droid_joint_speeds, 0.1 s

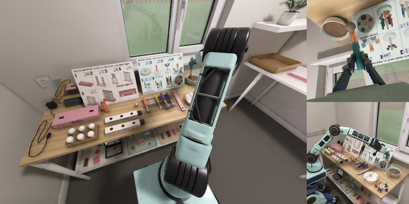R joints 39 39 -10 75 61 41 -80, 654 -437 238, 76 -7 -64, 8 100 -2, 21. Torso joints 267. Base. Head -18 47. Camera -4 110 623, 65 -21 -73, -31 -95 0

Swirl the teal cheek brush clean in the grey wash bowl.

[-0.69, -0.28, -0.42, 0.24, -0.86, 0.16, 0.93, 1.00, 0.000, 0.000, 0.000, 0.00, 0.00, 0.00]
